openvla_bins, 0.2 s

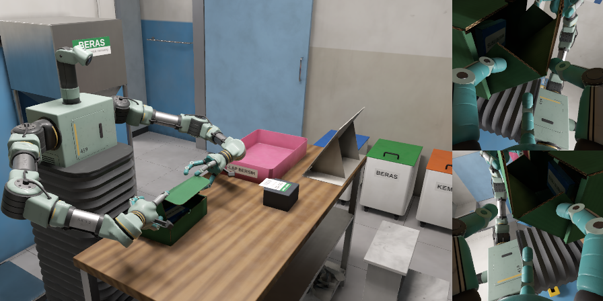R -234 178 1297, 18 -17 97, -71 66 25, 88, tips 0 -53 147, 46 25 147, -44 25 147. L -122 104 1500, -69 45 -56, 39 -43 -82, 65, tips 0 40 147, 35 -21 146, -35 -20 146. Base. Camera 1664, 1 -93 -38

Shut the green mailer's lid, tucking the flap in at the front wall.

132 120 118 105 128 138 187 128 131 129 128 129 128 128 128 128 128 128 128 128 128 128 112 128 128 128 128 128 128 128 128 128 128 128 128
